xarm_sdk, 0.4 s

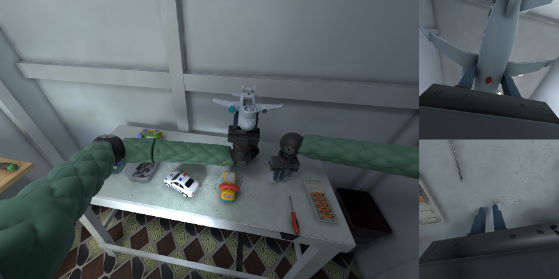R 684 -217 48, 0 0 -100, -11 99 0, 17. L 650 -28 397, 0 0 100, 0 100 0, 51. Base. Head 9 39. Camera 150 13 683, 76 13 -64, 16 -99 0
right.set_servo_cartesian([683.9, -216.7, 48.0, 179.9, 0.0, -173.4])
right.set_gripper_position(130)
left.set_servo_cartesian([650.4, -27.9, 396.8, -0.1, 0.0, 0.1])
left.set_gripper_position(396)
base.move(0.0, 0.0, 0.0)
head.move(9.4, 39.0)

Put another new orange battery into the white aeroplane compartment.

right.set_servo_cartesian([666.1, -306.2, 67.4, 180.2, 0.1, -132.0])
left.set_servo_cartesian([649.6, -29.0, 397.8, -0.1, -0.1, 0.1])
left.set_gripper_position(320)
base.move(0.0, 0.1, 0.0)
